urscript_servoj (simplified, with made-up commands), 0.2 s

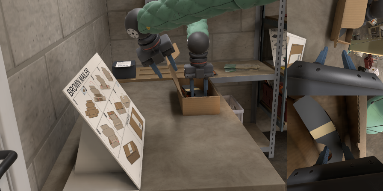R joints 82 32 -107 112 -105 73 -6, 648 -32 40, 0 0 -100, -100 2 0, 41. L joints 93 43 -107 90 129 -75 -49, 784 166 197, -38 -44 -82, -91 3 41, 45. Torso joints 756. Base. Camera 837 1195 463, 3 -95 -32, -100 -1 -6
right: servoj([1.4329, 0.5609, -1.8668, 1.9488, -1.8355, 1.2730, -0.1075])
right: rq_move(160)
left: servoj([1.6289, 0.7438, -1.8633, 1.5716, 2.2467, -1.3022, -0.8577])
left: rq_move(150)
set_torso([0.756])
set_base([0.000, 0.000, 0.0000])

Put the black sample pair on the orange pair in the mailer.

right: servoj([1.4325, 0.5614, -1.8678, 1.9485, -1.8354, 1.2722, -0.1129])
right: rq_move(183)
left: servoj([1.6290, 0.7429, -1.8632, 1.5708, 2.2469, -1.3026, -0.8575])
set_base([0.000, 0.000, -0.0002])
